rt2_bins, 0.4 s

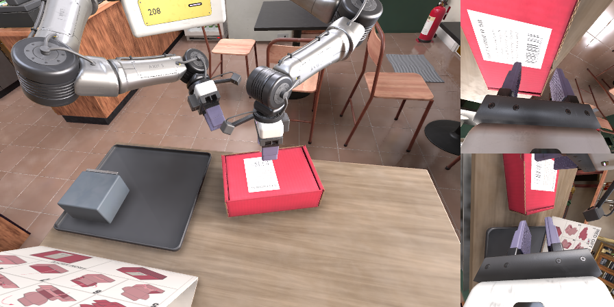R 405 34 1023, 77 18 -61, 60 14 79, 28. L 502 145 987, 3 -1 -100, -99 16 -4, 53. Camera 917 -16 1434, -68 10 -72, 23 97 -8

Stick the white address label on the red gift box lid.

0 127 120 133 128 128 128 92 82 184 147 128 128 128 92
